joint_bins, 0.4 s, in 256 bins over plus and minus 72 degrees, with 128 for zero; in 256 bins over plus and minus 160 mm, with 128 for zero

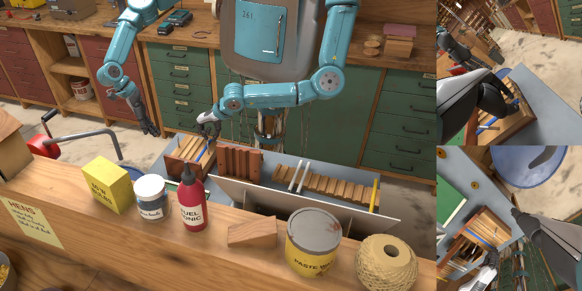R joints 76 28 -111 47 137 -74 79, 476 -159 173, -35 89 -29, -6 -33 -94, 30, tips 55 104 74, 27 144 97, 4 153 102. L joints 36 15 -64 84 50 -54 -23, 386 -33 80, 0 0 -100, -26 97 0, 6, tips 15 -32 124, 16 -62 125, 7 -43 72. Torso joints 504. Base. Camera 1099 591 835, -59 -49 -64, -59 80 -6

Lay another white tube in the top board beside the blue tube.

128 128 128 128 128 128 128 79 128 128 128 128 128 128 128 128 128 129 131 129 135 128 124 131 0 128 124 127 128 132 127 128 128 129 128 128 128 128
